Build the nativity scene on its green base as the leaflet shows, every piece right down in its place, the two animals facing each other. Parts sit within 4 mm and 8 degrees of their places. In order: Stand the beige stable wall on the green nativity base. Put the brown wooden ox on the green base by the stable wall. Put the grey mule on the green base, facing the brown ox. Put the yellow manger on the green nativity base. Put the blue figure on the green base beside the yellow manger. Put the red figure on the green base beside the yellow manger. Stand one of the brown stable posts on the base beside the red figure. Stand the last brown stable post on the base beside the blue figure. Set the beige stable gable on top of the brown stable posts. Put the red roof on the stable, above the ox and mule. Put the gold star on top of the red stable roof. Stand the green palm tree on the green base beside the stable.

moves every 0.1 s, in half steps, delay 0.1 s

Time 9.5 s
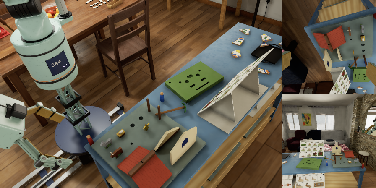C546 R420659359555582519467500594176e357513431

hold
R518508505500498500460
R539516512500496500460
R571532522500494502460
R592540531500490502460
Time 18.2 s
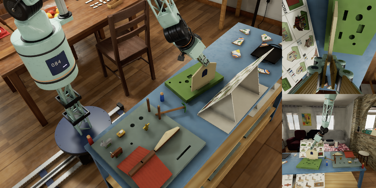C546 R563711504548582532444500583007e466541499

R500512500
R500516500
R500514500
R500508500
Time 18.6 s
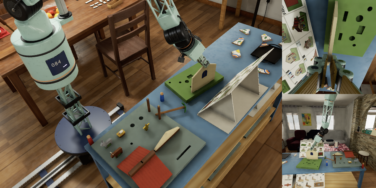C546 R563714504548582532444500583007e467543498

R500504500
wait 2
R500504500498500502540
R500504500498500502540
R500504500500500500540
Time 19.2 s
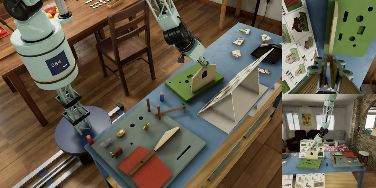C546 R563714504547582532444500583007e467543498

R500504500500500500540
R498502500500500500540
R498500500500500500540
R500500500500500500540
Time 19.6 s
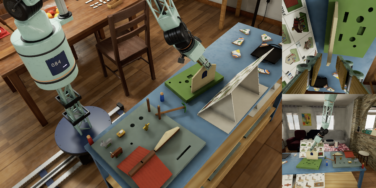C546 R562715504548582532444500583053e467543498

R500500500500500500528
hold
hold
R496492496
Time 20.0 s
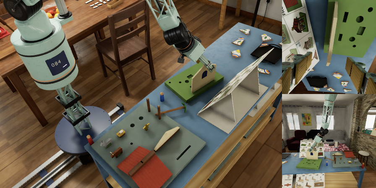C546 R563715504548582532444500583088e467543498

R488474491
R473452480
R458434472
R437444454500504502500
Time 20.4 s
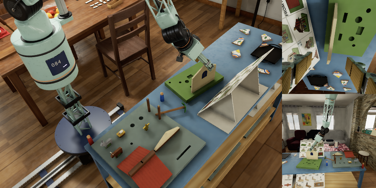C546 R559708502548582532444501583088e461535497

R415474437502512502500
R398504422502520502500
R391522416500526504500
R389526416500532504500
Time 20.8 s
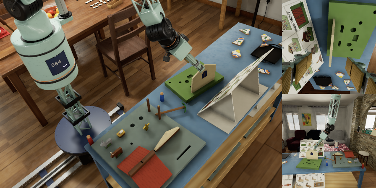C546 R538704486552582525455501590088e451527487

R389530416500536506500
R387532413500538506500
R387532415498540508500
R389530416498542508500
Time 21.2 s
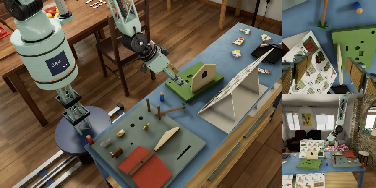C546 R518709471555582513477500597088e443526476

R389530416498546508500
R389530414500546508500
R387530413500546508500
R389530414498546508500
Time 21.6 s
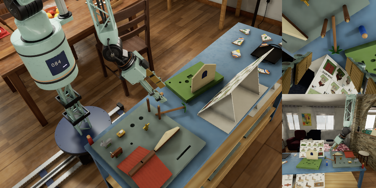C546 R496715453555584497508499600088e436527465

R389530416498548508500
R389530414498548508500
R389528412498546508500
R387530413500542508500
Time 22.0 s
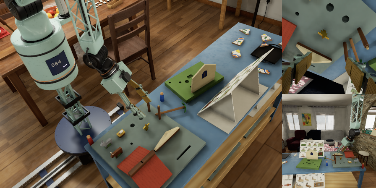C546 R473720436548585481539498592088e428531453

R389530414500540506500
R389530414500538506500
R391528416498534506500
R402530422498530506500
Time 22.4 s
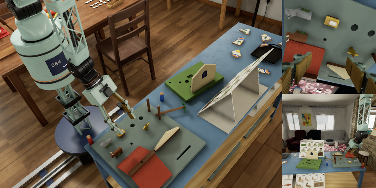C546 R450726418540587471561498579088e417535439

R422536429498524506500
R453538445498516504500
R482534465
R499526482
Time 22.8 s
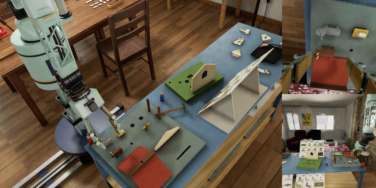C546 R436733406535587466571499570088e410542429

hold
hold
R500500500
R500502500500500502500
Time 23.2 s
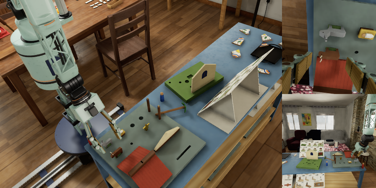C546 R437735404534587465572500570088e411544429

hold
hold
R506516492
R513534485
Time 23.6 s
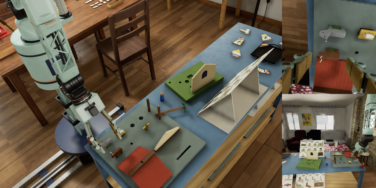C546 R437736404533588465572500570088e412544429

R519548479
R519546479
R515538485
R511528491
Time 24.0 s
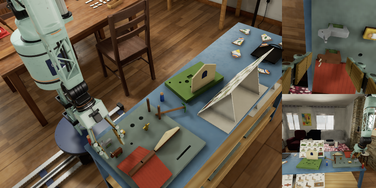C546 R440745400533588465572500570088e415553425

R504514496
hold
R500500500500500498500
hold
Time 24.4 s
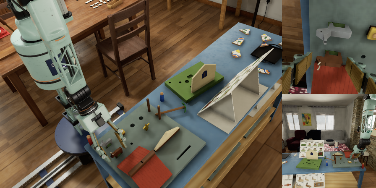C546 R441748399533588465572500570088e416556424

hold
R500500500500500500460
R500498500500500500460
R500500498500500500460
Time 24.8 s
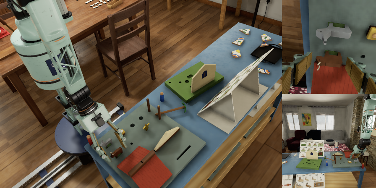C546 R441748399534587465572500570088e415556424

R500500500500500500460
R500500500500500500460
R500500500500500500460
R500498500500500500490
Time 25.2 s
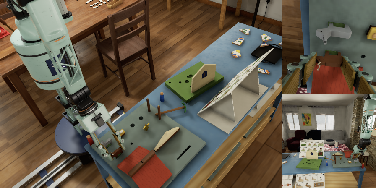C546 R441748399534587465572500570064e415556424

R500490500500500500490
R500476500500500500490
R500462500
R500456500
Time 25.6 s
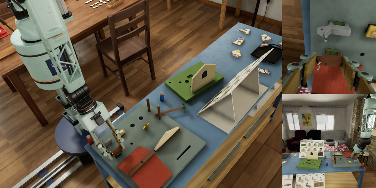C546 R441743399534587465572500570064e414551426

R500462500
R500472500
R500486500
hold
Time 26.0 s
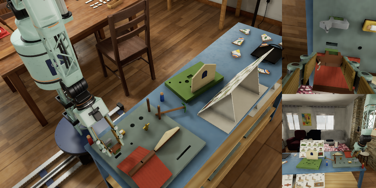C546 R441737399534587465572500570064e413545429

hold
hold
R501482510
R507460524
R517436555
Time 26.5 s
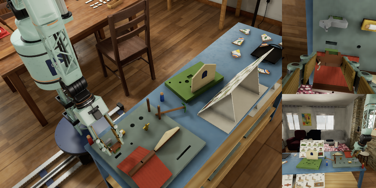C546 R442733401534587465572499570064e412541431

R531426582500502502500
R550432601500504502500
R568446610
R580466607500502502500
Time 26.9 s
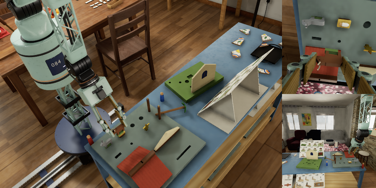C546 R453719423533587464573500568064e423528450

R586480603502502500500
R590490599502504500500
R593496595
R595498596500502500500
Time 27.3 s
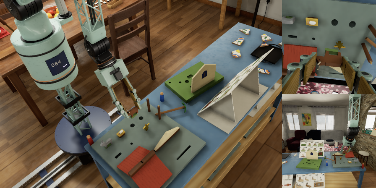C546 R471717443531588463575501566064e440525473

R597498598500502498500
R599498598502504498500
R602498600502504498500
R602500602
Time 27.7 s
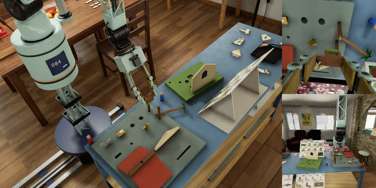C546 R489717461531588463577500564064e454525497

R602500602500502498500
R602500600500504498500
R604500602
R604500602500502498500
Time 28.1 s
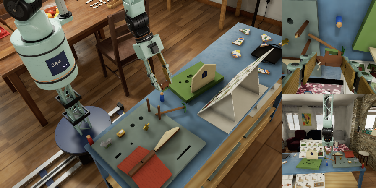C546 R510717482529587461579501561064e463527520

R604502600500502498500
R606504600502504498500
R609510596
R611522588500502498500
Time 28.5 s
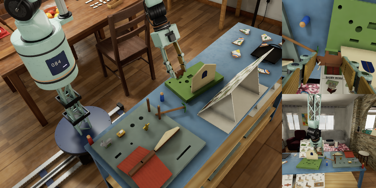C546 R532718503527588461581501558064e470533539

R614534581500502496500
R612548569
R607560550500500494500
R592566531
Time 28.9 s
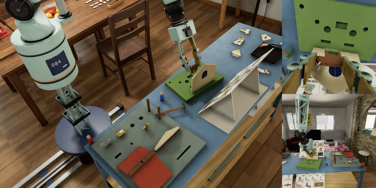C546 R554728518525588460583502556064e479548551

R571568516
R548558505500498494500
R526544495
R511528491
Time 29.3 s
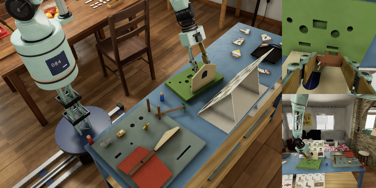C546 R565741521526588460583501556064e486563553

hold
R498502494
hold
hold
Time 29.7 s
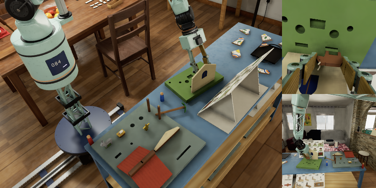C546 R565742520528587460582500557064e486564552

hold
R500502498
R502504498500502500500
R502506498
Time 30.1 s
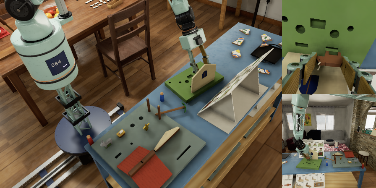C546 R565742520527587460583500556064e486564552

R502506500
R500508500
R500510500
hold
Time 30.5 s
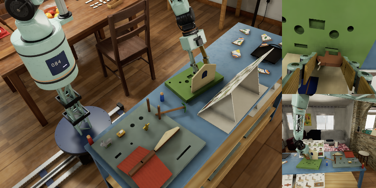C546 R565744520527587460583500556064e487565552

hold
hold
hold
hold
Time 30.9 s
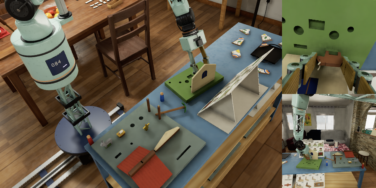C546 R565744520527587460583500556064e487566552

R500504500
R500508500
R500510500
R500510500
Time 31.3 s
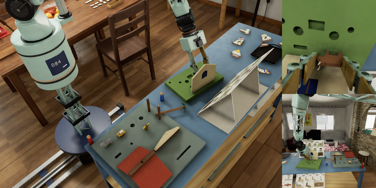C546 R565745520527587460583500556064e487567552

hold
hold
hold
hold
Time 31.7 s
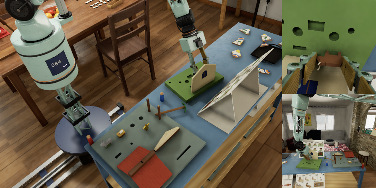C546 R565746520527587460583500556064e487567552

hold
hold
hold
R500502500502500500514
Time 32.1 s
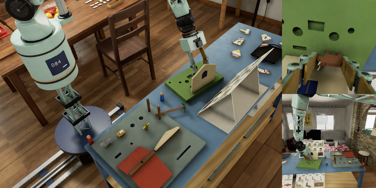C546 R565746520527587460583500556064e487567552

hold
hold
hold
hold
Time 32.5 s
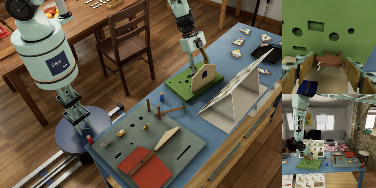C546 R565746520527588460583499556078e487567552

hold
R498490504
R493474510498500500500
R485452521
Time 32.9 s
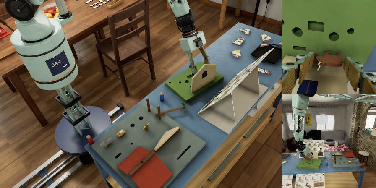C546 R565744520528587460583499556078e487565553

R478432531
R465418522
R444416495500502502500
R422428461
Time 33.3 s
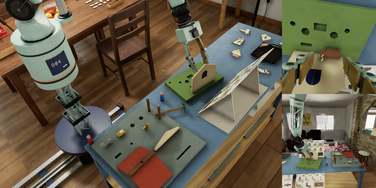C546 R558728524529587459583499556078e480550555

R408448431
R397468414
R393482406
R393490406500510504500
